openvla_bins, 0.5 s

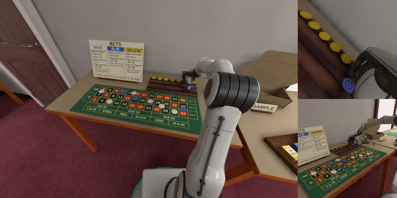R 307 -106 912, 0 72 69, -5 -69 72, 27, tips 23 33 155, 23 101 157, 9 62 105, -14 57 94, -31 56 85. Base. Camera 565, 0 -73 -69

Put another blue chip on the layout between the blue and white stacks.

128 128 128 128 128 128 36 128 129 127 129 123 127 128 128 128 128 128 126 129 128 127 128 128 128
